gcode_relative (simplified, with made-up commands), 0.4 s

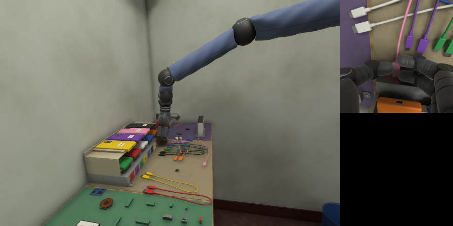R 993 -273 826, 13 -5 -99, -29 95 -9, 6, tips 0 -16 158, 15 10 161, -15 15 161. Base. Camera 495 499 1200, 49 -84 -23, -87 -49 -5

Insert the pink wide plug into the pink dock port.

G91 G1 X2.2 Y0.3 Z0.6 A1.1 B0.5 C0.0 S0.0
M100 (thumb) 0.0 10.6 -8.0
M100 (index) 0.0 -8.7 -5.4
M100 (middle) 0.0 -9.0 -7.1
